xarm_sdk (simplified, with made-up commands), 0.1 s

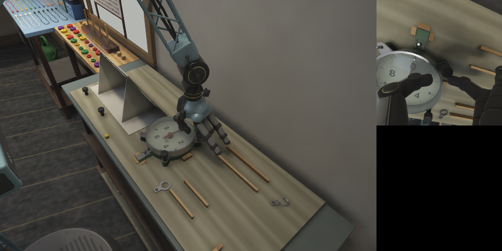R 688 -98 73, 2 -4 -100, 25 -97 4, 31, tips 0 -26 158, 30 124 157, 0 28 161, -30 125 157. Camera 268 -573 722, 46 56 -69, 78 -63 1
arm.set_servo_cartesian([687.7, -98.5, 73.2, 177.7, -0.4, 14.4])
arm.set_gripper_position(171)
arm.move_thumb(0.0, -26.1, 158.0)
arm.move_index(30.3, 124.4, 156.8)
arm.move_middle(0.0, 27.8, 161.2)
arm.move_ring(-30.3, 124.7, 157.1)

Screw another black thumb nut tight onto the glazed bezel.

arm.set_servo_cartesian([691.1, -127.4, 72.2, 177.8, -0.3, 14.5])
arm.set_gripper_position(116)
arm.move_thumb(0.0, -26.2, 158.3)
arm.move_index(30.3, 124.0, 157.2)
arm.move_middle(0.0, 18.2, 157.6)
arm.move_ring(-30.3, 124.7, 157.2)
